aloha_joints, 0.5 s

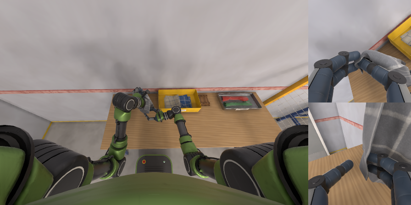R joints -8 -1 85 78 -97 2, 474 58 223, 41 88 -26, 91 -42 0, 22, tips 0 -20 145, 12 20 146, -12 19 146. L joints -19 -1 142 16 -104 55, 516 86 441, 88 0 -47, -35 -67 -65, 0, tips 0 5 141, 12 -7 144, -12 -8 144. Torso joints 837. Base. Head 0 58. Camera 102 0 978, 53 0 -85, 0 -100 0
[-0.325, -0.024, 2.475, 0.274, -1.815, 0.965, 0.00, 0.000, 0.005, 0.141, 0.012, -0.007, 0.144, -0.012, -0.008, 0.144, -0.144, -0.012, 1.481, 1.358, -1.685, 0.040, 0.18, 0.000, -0.020, 0.145, 0.012, 0.020, 0.146, -0.012, 0.019, 0.146, 0.837, 0.000, 0.000, 0.000, -0.001, 1.014]

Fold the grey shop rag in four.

[-0.325, -0.024, 2.475, 0.274, -1.814, 0.965, 0.00, 0.000, -0.014, 0.130, 0.012, 0.011, 0.135, -0.012, 0.010, 0.135, -0.143, -0.008, 1.474, 1.358, -1.685, 0.037, 0.10, 0.000, -0.015, 0.146, 0.012, 0.013, 0.147, -0.012, 0.014, 0.147, 0.837, 0.000, 0.000, 0.000, -0.001, 1.013]
